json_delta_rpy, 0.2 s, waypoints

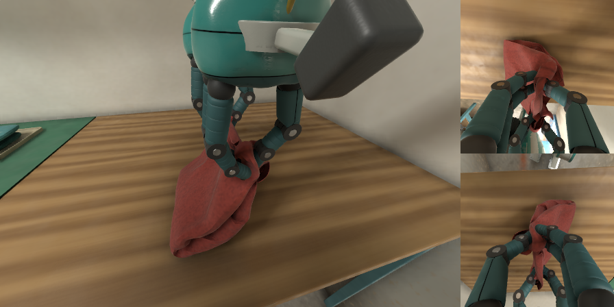R 335 10 145, 11 4 -99, -37 93 0, 0, tips 0 -11 145, 12 4 146, -12 6 148. L 432 51 146, -7 -3 -100, 37 -93 0, 0, tips 0 11 146, 12 -7 147, -12 -5 146. Base. Head 7 36. Camera 195 10 254, 81 10 -58, 12 -99 0

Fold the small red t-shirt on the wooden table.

{"right": {"position": {"x": -1.6, "y": 5.2, "z": 5.8}, "thumb": {"thumb_x": 0.0, "thumb_y": 26.1, "thumb_z": -14.8}, "index": {"index_x": 0.0, "index_y": -19.4, "index_z": -10.4}, "middle": {"middle_x": 0.0, "middle_y": -23.2, "middle_z": -13.2}}, "left": {"position": {"x": -1.6, "y": 5.2, "z": 7.0}, "thumb": {"thumb_x": 0.0, "thumb_y": -29.7, "thumb_z": -17.7}, "index": {"index_x": 0.0, "index_y": 24.1, "index_z": -12.7}, "middle": {"middle_x": 0.0, "middle_y": 21.0, "middle_z": -11.0}}, "base": {"forward": 0.0, "left": -0.1, "turn_left": 0.0}, "head": {"pan": -0.1, "tilt": 0.0}}
